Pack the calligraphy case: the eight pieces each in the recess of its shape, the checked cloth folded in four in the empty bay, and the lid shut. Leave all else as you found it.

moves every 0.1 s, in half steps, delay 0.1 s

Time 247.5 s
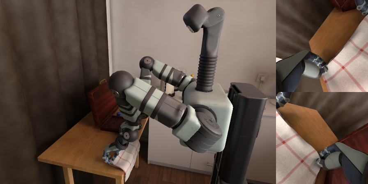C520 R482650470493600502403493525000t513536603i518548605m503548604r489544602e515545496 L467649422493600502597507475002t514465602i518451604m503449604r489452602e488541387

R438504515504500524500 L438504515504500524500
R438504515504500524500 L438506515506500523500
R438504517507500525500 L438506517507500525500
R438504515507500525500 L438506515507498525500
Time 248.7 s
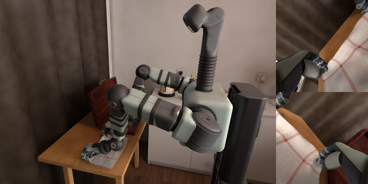C520 R453652477459591511412458523000t513536603i518548605m503548604r489544602e510556492 L439651430459591510588542477002t514464602i518451604m503449604r489452602e485555394

Rt500499500i500500499m500502500r500504500 Lt499503501i500499501m500499501r500497500
Rt499490501i500506500m500507501r500510500 Lt499510502i500495501m500496501r500492500
Rt499486502i500508501m500508501r500508499 Lt499513502i500493501m500495501
Rt499487502i500508501r500508500 Lt499511502r500493500
Rr500505500
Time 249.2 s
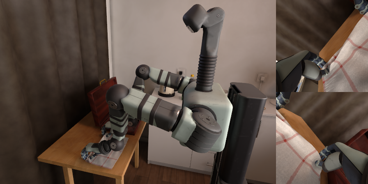C520 R453652477459591510412458523015t513527604i518554605m503554605r489552602e510556492 L439651430459591510588542477015t513473604i518446605m503445605r489446602e485555394

Rt500497500 Lt500504501m500499500
Rr500502500 Li500499500
Lt500503500
Lt500503500
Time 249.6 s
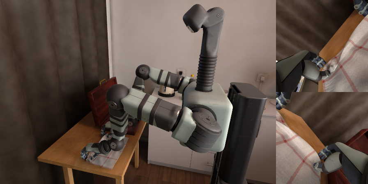C520 R453652477459591510412458523022t512522604i518557605m503556605r489557602e510556492 L439651430459591510588542477020t513477604i518444605m503444605r489443602e485555394

hold
Lt500503501
Lt500503501
R502496499500496500500t500498500i500502500m500502500r500502500 L502498499500502500500t500506501i500498500m500498500r500498500
R502490499501490496500 L502492499498506499500
R502484499502482491500i500501500r500502500 L502484499497512497500t500506500
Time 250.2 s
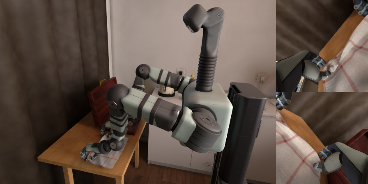C520 R453652477460591510411459521024t512521604i518558605m503557605r489558602e510555492 L439651430460591511588541476023t513478605i518443605m503443605r489442602e485554393

R501478498503474489500 L502476499497518495500
R499472498503468489500 L502472499494520493500t500499500
R499470498503466487500 L506470500494522493500t500497500
R501472498503466487500t500498500i500502500m500503500r500502500 L511472501494524493500t500501500i500496500m500496500r500496500
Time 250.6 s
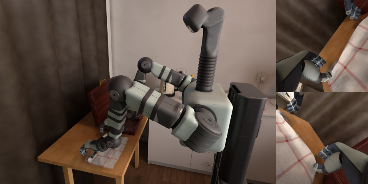C520 R453647477466594505406466502025t512520604i518558605m503558606r489559602e513545488 L439646430465593512585537463028t513483605i518441605m503442605r489441602e487546392

R500472494503468487500t500494500i500506500m500506500r500506500 L515472502494528491500t500505500i500493500m500493500r500493500
R499472490503470487500t500491500i500509500m500509500r500509500 L523472502493530489500t500509500i500490500m500490500r500490500
R501474487503470487500t500489500i500511500m500511500r500511500 L532474502493532489500t500511500i500489500m500489500r500489500
R500476485503470489500t500488500i500511500m500512500r500511500 L536476505493534489500t500512500i500489500m500488500r500488500
